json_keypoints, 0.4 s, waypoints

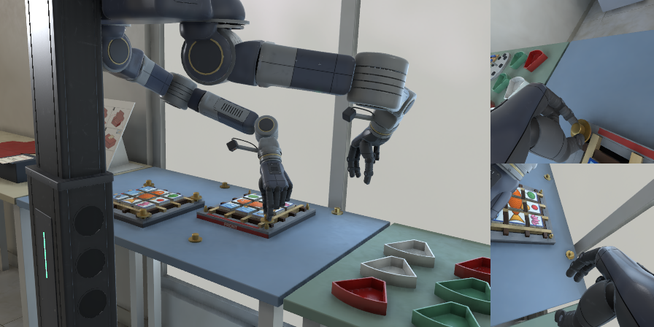R 545 -249 174, 0 -1 -100, 50 87 -1, 50, tips 15 14 125, 24 78 125, 7 79 126, -10 40 66, -21 39 60. L 382 -81 59, -4 -1 -100, 50 87 -3, 5, tips 15 -32 124, 16 -60 125, 7 -45 63, -10 -43 56, -22 -42 51. Base. Camera -534 -953 491, 67 71 -23, 73 -68 2
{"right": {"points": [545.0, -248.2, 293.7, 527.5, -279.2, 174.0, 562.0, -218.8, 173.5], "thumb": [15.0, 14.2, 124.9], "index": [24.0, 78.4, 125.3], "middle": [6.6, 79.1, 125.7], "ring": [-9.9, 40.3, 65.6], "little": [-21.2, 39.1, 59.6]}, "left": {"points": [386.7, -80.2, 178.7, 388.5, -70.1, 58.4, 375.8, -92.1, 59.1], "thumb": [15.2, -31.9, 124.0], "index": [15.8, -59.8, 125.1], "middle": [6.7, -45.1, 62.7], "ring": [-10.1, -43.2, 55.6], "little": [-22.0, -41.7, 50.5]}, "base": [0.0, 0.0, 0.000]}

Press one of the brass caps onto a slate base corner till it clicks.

{"right": {"points": [544.2, -249.6, 293.6, 527.4, -279.8, 173.5, 561.9, -219.0, 173.8], "thumb": [14.3, 13.8, 124.9], "index": [24.0, 79.1, 125.3], "ring": [-10.0, 40.5, 65.6], "little": [-20.8, 39.0, 60.0]}, "left": {"points": [386.6, -80.6, 173.1, 387.0, -72.8, 52.9, 377.0, -90.1, 53.4], "thumb": [16.2, -44.9, 120.0], "index": [17.3, -48.8, 121.8], "middle": [6.6, -44.6, 62.9], "ring": [-10.4, -42.6, 55.8], "little": [-21.6, -41.7, 50.4]}, "base": [-0.1, 0.2, 0.001]}
